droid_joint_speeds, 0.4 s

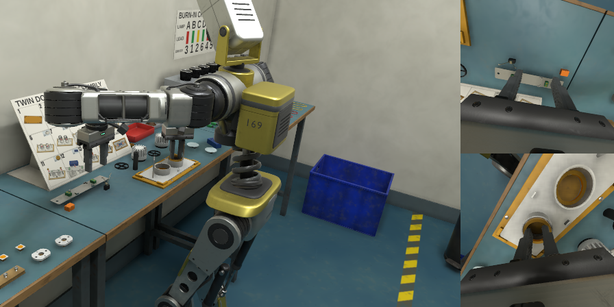R joints 55 53 -82 127 -119 86 -66, 309 -176 49, 0 0 -100, 64 77 0, 19. L joints 91 50 -104 118 -96 78 -113, 380 186 122, 1 0 -100, 2 100 0, 54. Torso joints 440. Base. Camera -421 1150 713, 33 -86 -38, -90 -41 13

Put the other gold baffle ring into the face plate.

[-0.01, 0.00, -0.01, -0.01, -0.01, -0.01, 0.00, 0.76, 0.00, 0.00, 0.00, 0.00, 0.00, 0.00, 0.00, 0.51, 0.000, 0.000, 0.000, 0.000]
